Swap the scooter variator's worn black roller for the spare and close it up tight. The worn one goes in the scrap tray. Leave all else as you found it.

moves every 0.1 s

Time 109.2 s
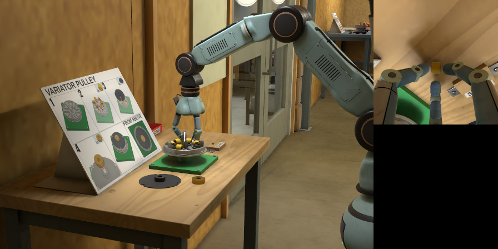C513 R503613669500600500600500498027t500479647i519511647m481510647e573518630

R500505500
hold
hold
Rt500506500i496498500m505498500
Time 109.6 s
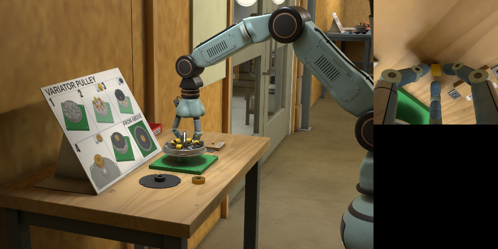C513 R503615669500600500600500498027t500479647i519511647m481510647e573519630

hold
Rt500506500i496498500m505498500
Rt500506500i496497500m505497500
Rt500501500i500499500m504497500
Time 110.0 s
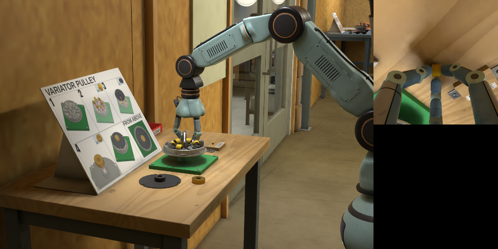C513 R503615669500600500600500498016t500485647i515509647m487508647e573519630

Rt500500499m505497500
Rm505497500
Rm505497499
Rm505497500
